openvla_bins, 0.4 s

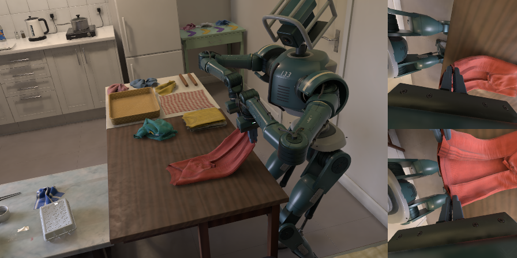R 224 -21 1509, 28 90 33, -94 33 -9, 4. L 244 42 1395, 18 76 63, -95 31 -10, 5. Base. Camera 1656, -9 -87 -48

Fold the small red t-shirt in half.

125 105 115 130 132 121 14 125 104 115 131 132 121 16 128 128 128
